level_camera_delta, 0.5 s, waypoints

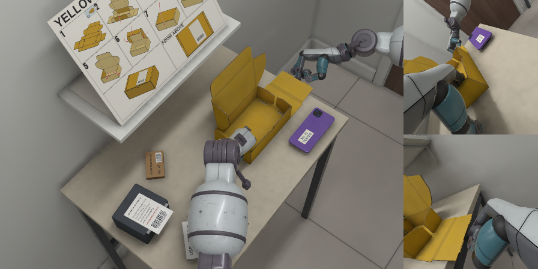R 259 1357 1033, -53 50 -68, -78 3 63, 0, tips 30 55 100, 26 59 153, 8 54 93. L 25 1312 741, -27 94 22, -64 0 -77, 75, tips 21 -11 153, 30 -105 155, 6 -106 154. Base. Camera 1338, -4 85 53, 100 5 0

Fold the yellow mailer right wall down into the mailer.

R500500500t500500500i500500501m500500500 L500516500499500500501t500500500i501500500m500500500
